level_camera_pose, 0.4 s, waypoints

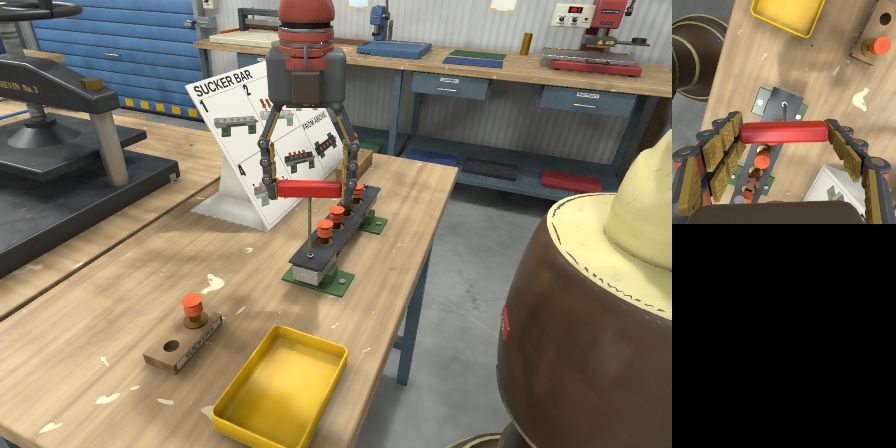R -31 260 517, 1 100 0, -100 1 -3, 89. Camera 445, 1 53 85, 100 -2 0
R492565379501600500400501497089

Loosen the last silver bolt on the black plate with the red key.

R493565379500600498443501582076
